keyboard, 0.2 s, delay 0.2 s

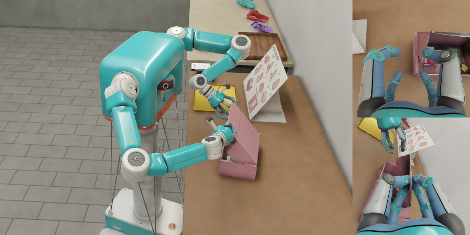R 241 941 1311, 43 20 88, 90 2 -44, 0, tips 0 -9 120, 5 0 123, 0 5 123, -9 0 122. L 281 1013 1536, 75 62 -22, 28 -60 -75, 55, tips 0 34 123, 34 0 123, 0 -34 123, -34 0 123. Base. Camera 1174, 1 56 83, 100 -2 0

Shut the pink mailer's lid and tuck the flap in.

R> x1 L> d27 f7 k5 q8 j10
